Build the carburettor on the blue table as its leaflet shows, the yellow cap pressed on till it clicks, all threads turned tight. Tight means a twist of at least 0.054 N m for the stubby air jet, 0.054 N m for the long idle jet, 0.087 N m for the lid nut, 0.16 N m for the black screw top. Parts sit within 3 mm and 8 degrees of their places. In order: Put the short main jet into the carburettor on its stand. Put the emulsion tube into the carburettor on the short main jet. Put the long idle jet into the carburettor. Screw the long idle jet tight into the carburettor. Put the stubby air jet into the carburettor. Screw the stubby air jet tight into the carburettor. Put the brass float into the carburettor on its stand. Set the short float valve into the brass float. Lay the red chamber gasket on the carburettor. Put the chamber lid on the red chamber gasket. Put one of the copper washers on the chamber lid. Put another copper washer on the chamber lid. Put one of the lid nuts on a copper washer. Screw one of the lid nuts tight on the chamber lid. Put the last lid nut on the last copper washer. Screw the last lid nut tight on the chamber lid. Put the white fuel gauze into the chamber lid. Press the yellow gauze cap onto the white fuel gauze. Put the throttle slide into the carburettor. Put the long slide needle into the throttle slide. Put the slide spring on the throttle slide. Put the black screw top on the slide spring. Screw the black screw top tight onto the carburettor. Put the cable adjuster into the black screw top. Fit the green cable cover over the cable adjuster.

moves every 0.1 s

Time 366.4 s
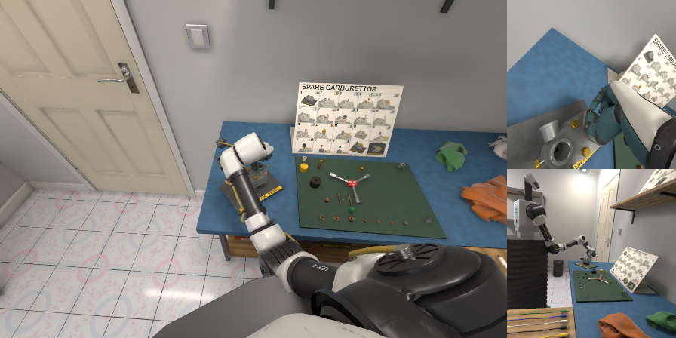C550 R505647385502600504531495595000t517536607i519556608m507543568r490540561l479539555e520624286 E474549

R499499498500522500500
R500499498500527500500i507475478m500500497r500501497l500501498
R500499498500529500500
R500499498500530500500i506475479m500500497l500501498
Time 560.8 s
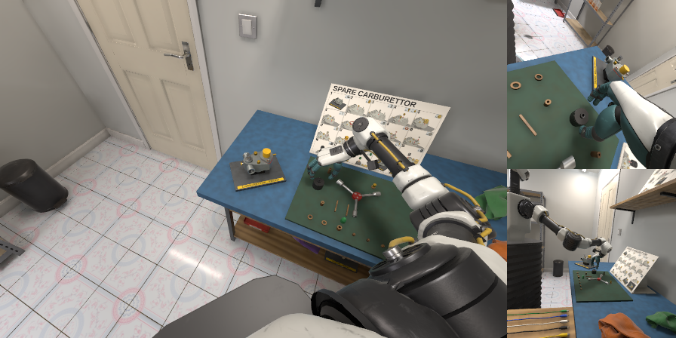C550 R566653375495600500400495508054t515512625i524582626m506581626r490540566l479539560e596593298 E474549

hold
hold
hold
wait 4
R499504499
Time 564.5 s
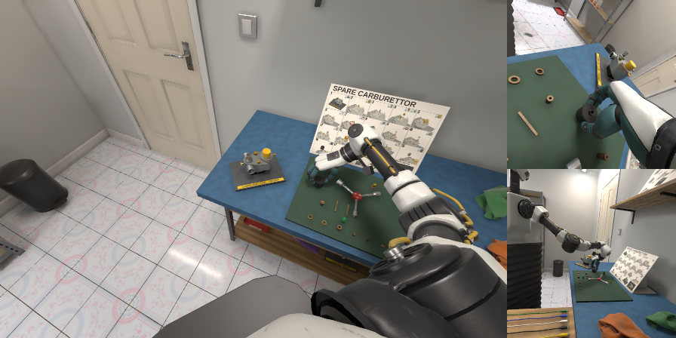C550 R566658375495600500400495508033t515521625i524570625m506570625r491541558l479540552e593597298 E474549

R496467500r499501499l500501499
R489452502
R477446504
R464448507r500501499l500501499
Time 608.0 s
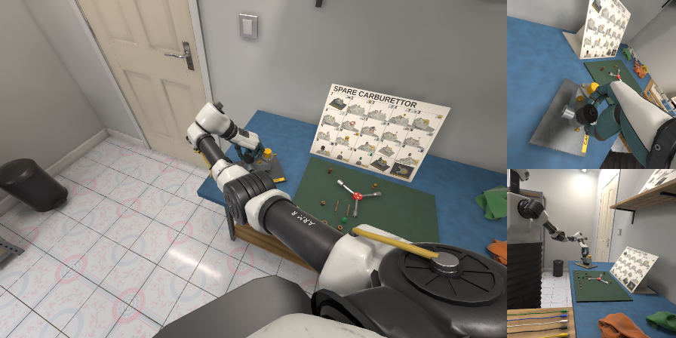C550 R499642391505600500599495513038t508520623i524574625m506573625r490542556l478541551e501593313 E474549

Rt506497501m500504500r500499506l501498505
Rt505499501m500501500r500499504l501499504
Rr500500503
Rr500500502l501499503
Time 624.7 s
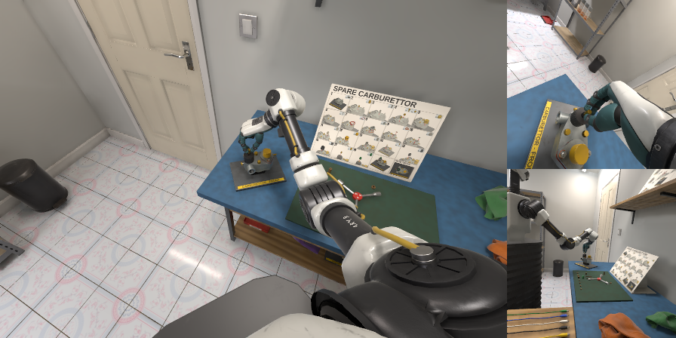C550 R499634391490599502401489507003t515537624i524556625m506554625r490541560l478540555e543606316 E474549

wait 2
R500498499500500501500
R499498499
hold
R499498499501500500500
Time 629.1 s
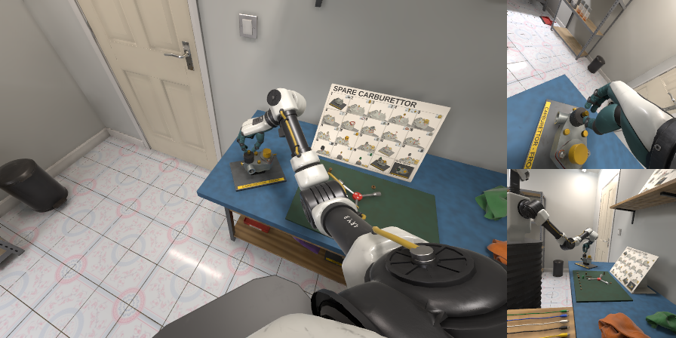C550 R499633391488599502401488507014t515532625i524562626m506561625r490540566l479540559e544606316 E474549

R505484494500499499500t500495500i499505500m500505500
R518488486499496497500t500492500i499508500m500508500
R528494478499494496500
R529497478499494495500
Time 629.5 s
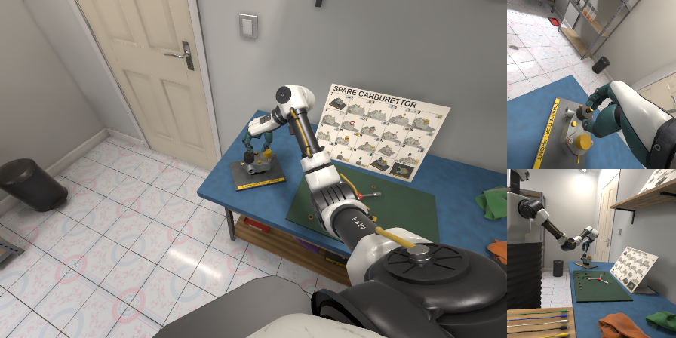C550 R507629385493600501400493501029t515525625i523569626m506569625r490540566l479540559e550606314 E474549

R522498483499496496500
R510498491499498498500
R502499496
hold
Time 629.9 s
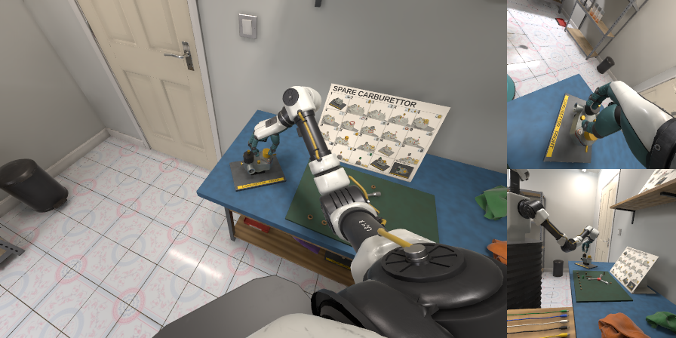C550 R511629382495600500400495499030t515524625i523569626m506569625r490540566l479540559e555607313 E474549

hold
hold
B501501496
B502502484
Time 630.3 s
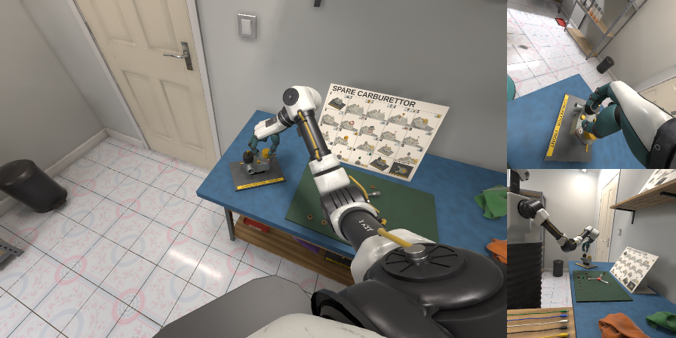C550 R511629382495600500400495499030t515524625i523569626m506569625r490540566l479540559e555607313 E474549

B504504467
B507507451
B509508440
B510509434
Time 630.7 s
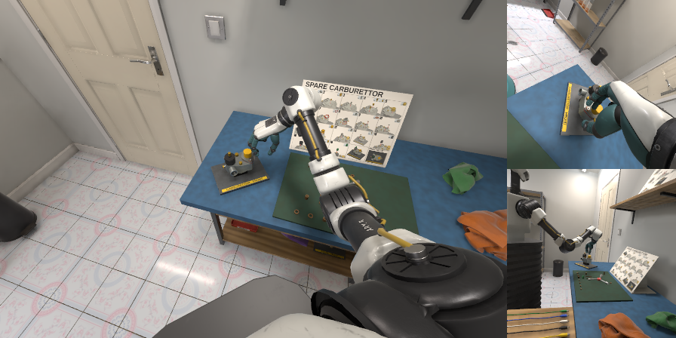C550 R511629383495600500400495499030t515524625i523569626m506569625r490540566l479540559e554607314 E474549

B510509432
B509509437
B507507446
B505505461
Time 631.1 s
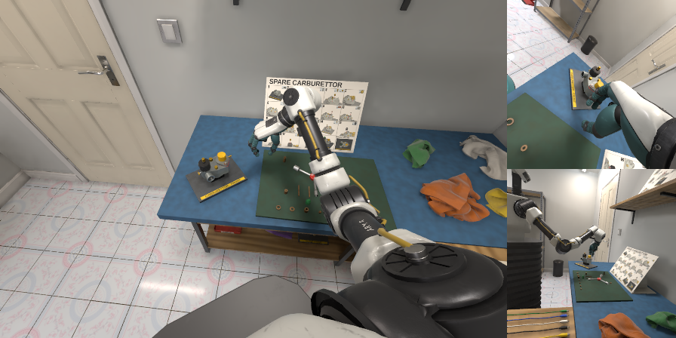C550 R512629382495600500400495499030t515524625i523569626m506569625r490540566l479540559e555607314 E474549

B503503478
hold
hold
hold
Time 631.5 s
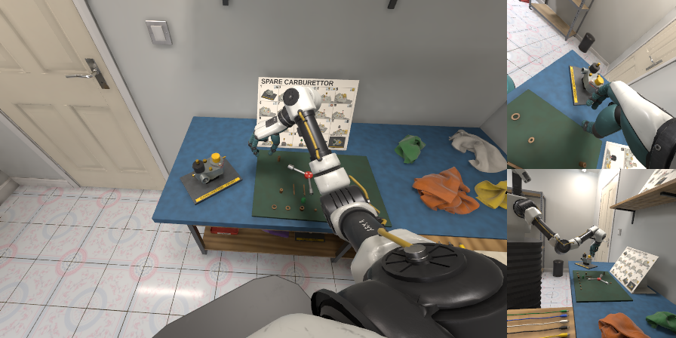C550 R511629382495600500400495499030t515524625i523569626m506569625r490540566l479540559e555607313 E474549

hold
R509498492500498500500
R521498484500496500500
R537499474500493500500
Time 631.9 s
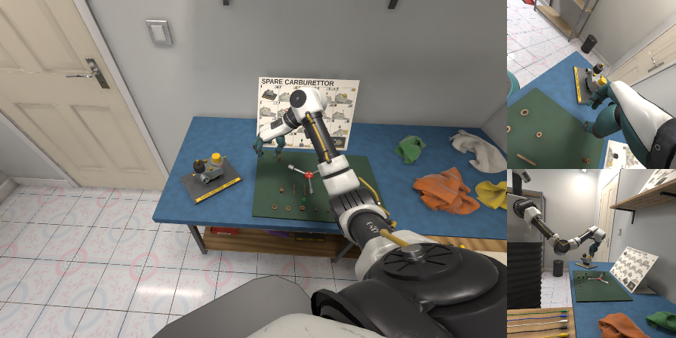C550 R517629379495600500400495495030t515524625i523569626m506569625r490540566l479540559e561607311 E474549

R547499467500490500500
R553502462500489500500
R553507462500489500500
R548521465499490501500
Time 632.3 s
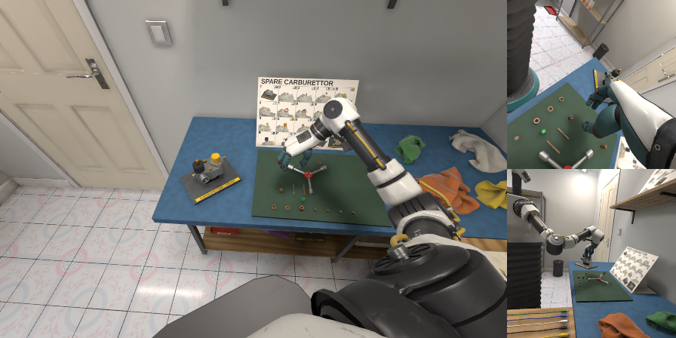C550 R538632365496600500402496480030t515524625i523569626m506569625r490540566l479540559e589598302 E474549

R541534470499491501500
R528545479499494500500
R517547488500496500500
R507538494
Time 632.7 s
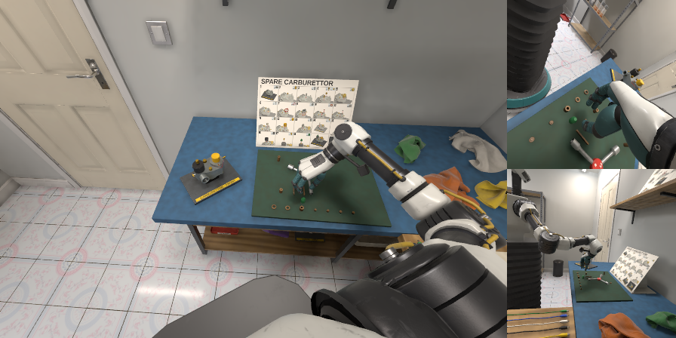C550 R548650357495600499404494472030t515524625i523569626m506569625r490540566l479540559e599594294 E474549

R503525497500499499500
R500515499
R499512499
R499507499
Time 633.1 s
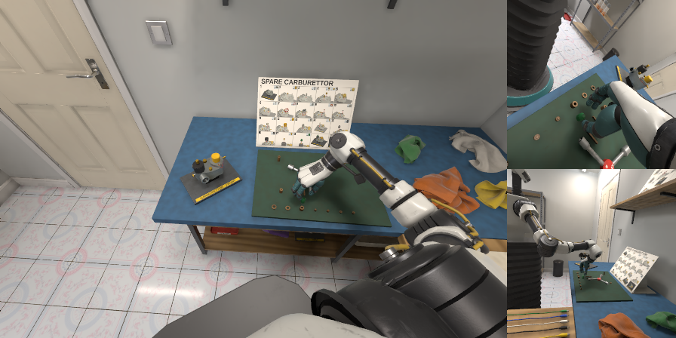C550 R549657357495600499404495472030t515524625i523569626m506569625r490540566l479540559e595600292 E474549

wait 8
R499498500
hold
hold
R500499500
hold
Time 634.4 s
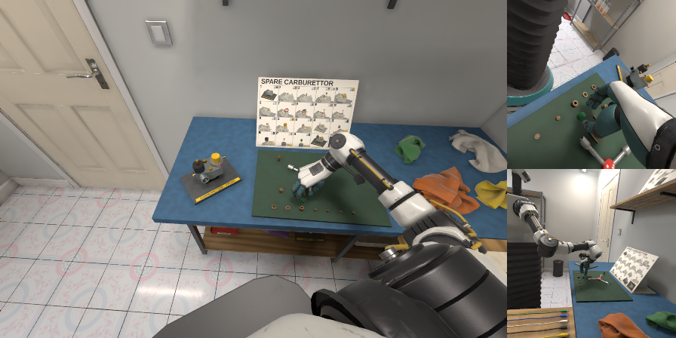C550 R549657357495600499404495472030t515524625i523569626m506569625r490540566l479540559e594600292 E474549

hold
R499504499
R498509498
R498512498
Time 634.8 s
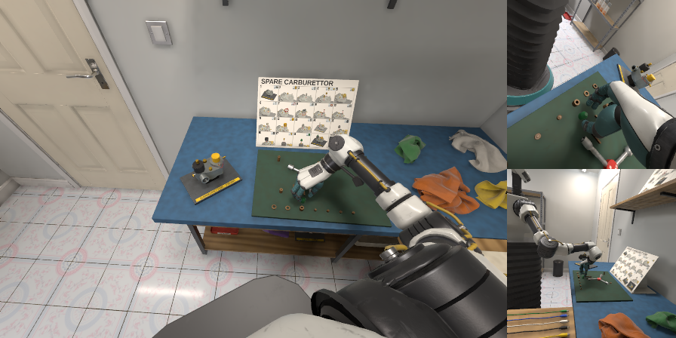C550 R549660357495600499404495472030t515524625i523569626m506569625r490540566l479540559e593602292 E474549

R499511499
R500510500
R499508500
R499505499
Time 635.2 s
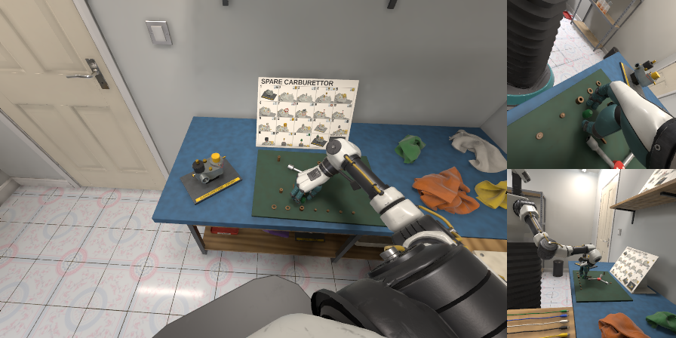C550 R549664357495600498404495472030t515524625i523569626m506569625r490540566l479540559e590605291 E474549

hold
hold
Rt500507500i500495500m500495500
hold
Rt500507500i500494500m500495500
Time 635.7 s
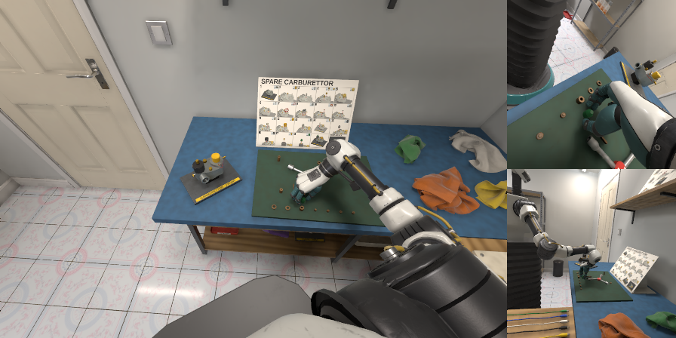C550 R549665357495600499404495472022t515529625i523566626m506566625r490540566l479540559e590605291 E474549

Rt500505500i500494500m500495500
Rt500505500i500494500m500495500
Rt500505500i500494500m500495500
Rt500506500m500495500
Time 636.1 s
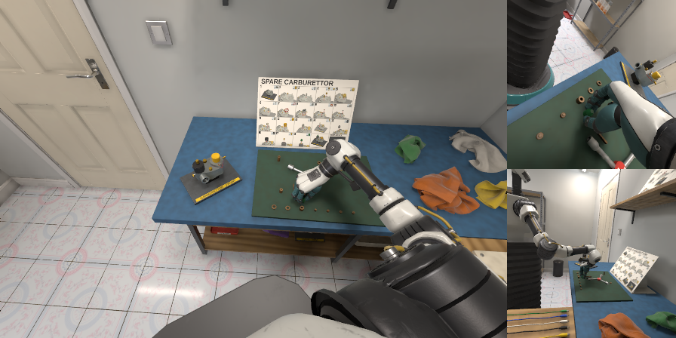C550 R549665357495600499404495472012t515534625i524560626m506560625r490540566l479540559e590605291 E474549

Rt500502499i500498499m500499500
Rt501506498i500496499m500498499r500500499l500500499
Rr500500497l500500498
hold
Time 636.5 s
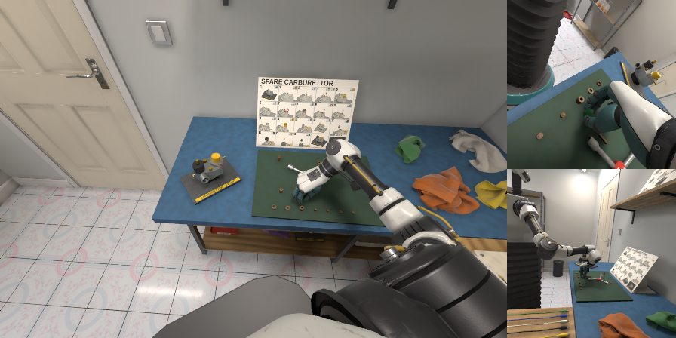C550 R549665357495600499404495472010t515534625i524559626m506560626r490540565l479540559e590605291 E474549

Rr500500497l500500498
Rr500501498l500500498
hold
hold
R499494499
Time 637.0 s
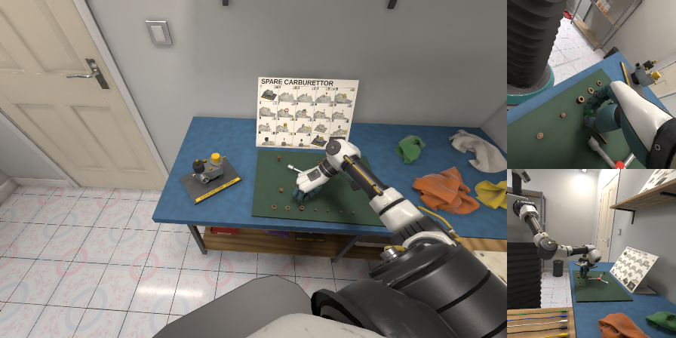C550 R549665357495600499404495472010t515534625i524559626m506560626r490541562l479540556e590605291 E474549

R499488499
R499482500r499501499l500501499
R499477500
R495464500
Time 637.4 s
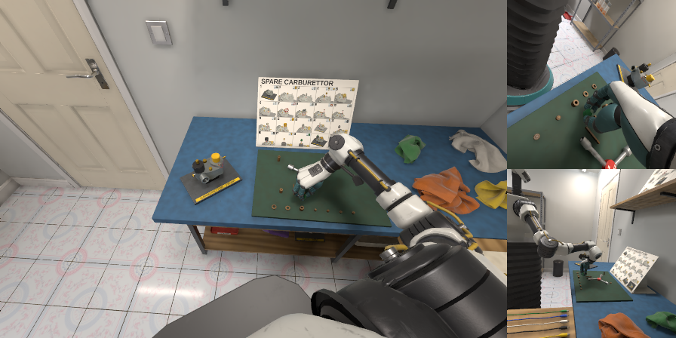C550 R549657357496600499404495472010t515534625i524559626m506560626r490542561l478541555e593601292 E474549

R490452501
R480446504500501500500
R470447506500502501500
R458455509499502501500
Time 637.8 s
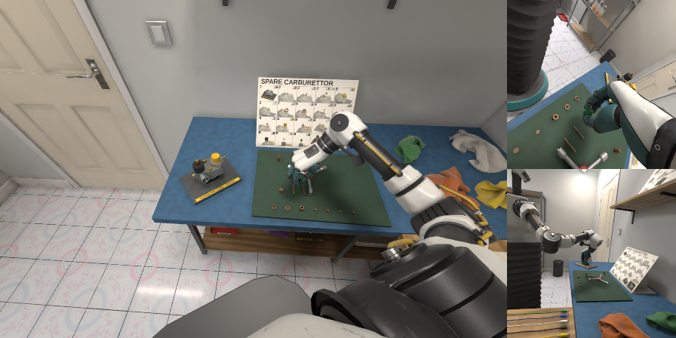C550 R539636359495600499404495474010t515534625i524559626m506560626r490542561l478541555e597594296 E474549

R449465511499503500500
R441478513500503500500
R438487513500503500500
R437493513500503500500
